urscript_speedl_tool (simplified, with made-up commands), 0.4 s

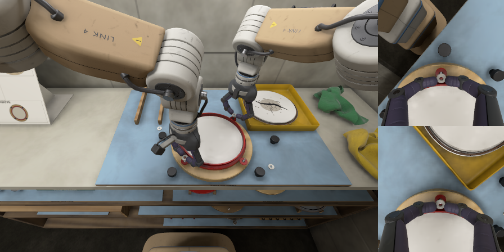R 164 418 411, 0 100 0, 70 0 -71, 12, tips 0 -15 130, 0 13 131. L -11 417 238, 0 100 0, -71 0 71, 12, tips 0 15 130, 0 -14 130. Base. Head 0 49. Camera 484, 0 75 66, 100 0 0

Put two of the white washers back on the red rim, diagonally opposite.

right: speedl(in_tool([0.002, -0.001, 0.020, 0.00, 0.00, 0.00]), a=5)
right: rq_move(255)
right: set_thumb([0.000, 0.000, 0.000])
right: set_index([0.000, 0.000, 0.000])
left: speedl(in_tool([0.002, 0.001, 0.021, 0.00, 0.00, 0.00]), a=5)
left: rq_move(255)
left: set_thumb([0.000, 0.000, 0.000])
left: set_index([0.000, 0.000, 0.000])
set_base([0.000, 0.000, 0.000])
set_head([0.00, 0.00])
